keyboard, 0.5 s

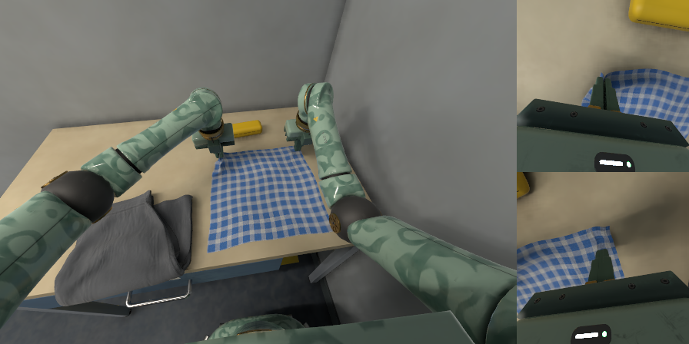R 133 471 481, -3 98 21, 99 0 15, 0. L -128 467 445, -2 97 22, 99 -1 15, 2. Base. Head -6 52. Camera 1317, 0 78 62, 100 0 0

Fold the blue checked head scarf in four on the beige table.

R> d1 r7 s6 i1 L> d1 r6 s6 i1 j1 x2
